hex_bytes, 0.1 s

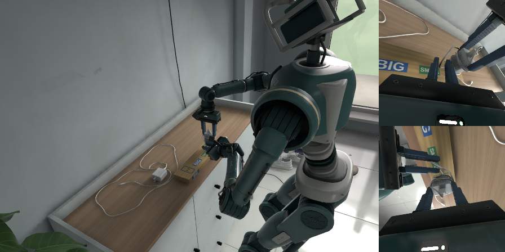R 42 704 1131, 0 100 0, -86 0 52, 45. L 23 748 1084, -56 33 76, 68 -35 65, 16. Base. Camera 809, -4 50 86, 100 8 0

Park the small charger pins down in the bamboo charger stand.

800800800800800800F1D8018017F2800800800E18800800800
